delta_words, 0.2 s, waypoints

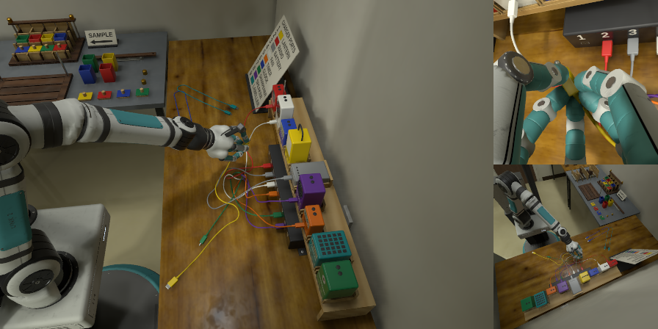R -10 778 697, 63 66 41, -49 75 -45, 12, tips 0 -24 145, 12 -4 147, 6 7 145, -6 8 145, -12 -4 148. Base. Camera 906, 1 78 63, 100 -1 0

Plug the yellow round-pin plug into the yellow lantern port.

R right 20 up 2 near 10 cw 13 tipleft 2 close 12t500506497i486505492m493492493r506492494l515505491 B500500500
